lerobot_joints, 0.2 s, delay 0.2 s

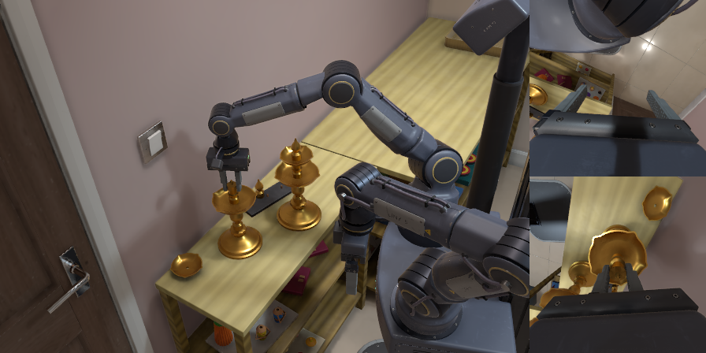R joints -23 52 -21 61 -4 73 94, 600 -120 1008, 0 0 -100, 99 11 0, 28. L joints -34 -20 -5 128 -19 83 34, 221 199 1102, 0 0 -100, 0 100 0, 110. Torso joints 539. Base. Camera 156 971 1970, 24 -74 -62, -97 -24 -7
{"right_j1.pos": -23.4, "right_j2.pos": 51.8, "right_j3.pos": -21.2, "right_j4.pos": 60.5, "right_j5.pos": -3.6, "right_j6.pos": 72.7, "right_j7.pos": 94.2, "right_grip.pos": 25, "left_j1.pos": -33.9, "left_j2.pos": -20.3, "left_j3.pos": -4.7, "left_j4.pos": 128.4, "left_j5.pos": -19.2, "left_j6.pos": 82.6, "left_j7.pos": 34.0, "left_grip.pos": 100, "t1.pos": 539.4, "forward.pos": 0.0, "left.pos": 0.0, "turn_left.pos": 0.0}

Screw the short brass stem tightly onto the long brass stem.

{"right_j1.pos": -28.4, "right_j2.pos": 54.1, "right_j3.pos": -32.4, "right_j4.pos": 60.3, "right_j5.pos": 5.8, "right_j6.pos": 73.1, "right_j7.pos": 140.8, "right_grip.pos": 0, "left_j1.pos": -33.9, "left_j2.pos": -20.3, "left_j3.pos": -4.7, "left_j4.pos": 128.4, "left_j5.pos": -19.2, "left_j6.pos": 82.6, "left_j7.pos": 33.9, "left_grip.pos": 100, "t1.pos": 539.4, "forward.pos": 0.1, "left.pos": 0.0, "turn_left.pos": 0.0}
